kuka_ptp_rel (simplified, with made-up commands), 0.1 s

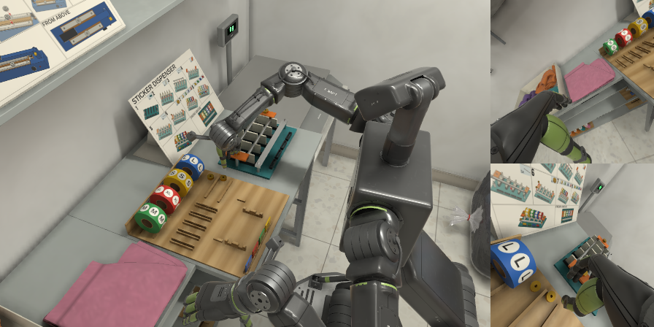R joints 103 18 -112 85 82 -103 141, 525 -154 873, -1 0 -100, 22 -98 0, 32, tips 15 23 124, 24 70 125, 6 71 125, -10 40 66, -21 39 59. L joints 139 107 -98 125 -91 95 -161, 311 440 1019, -1 0 -100, -100 0 1, 96, tips 15 12 123, 21 -106 124, 4 -106 125, -13 -107 122, -28 -104 102. Torso joints 327. Base. Camera 147 783 1792, 23 -70 -68, -95 -31 0

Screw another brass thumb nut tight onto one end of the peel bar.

R: PTP_REL {A1 -1.38, A2 -0.88, A3 -0.59, A4 -0.75, A5 -0.89, A6 1.25, A7 0.34}
R: GRIP(31.4)
L: PTP_REL {A1 0.03, A2 -0.04, A3 0.05, A4 0.00, A5 0.04, A6 0.06, A7 0.04}
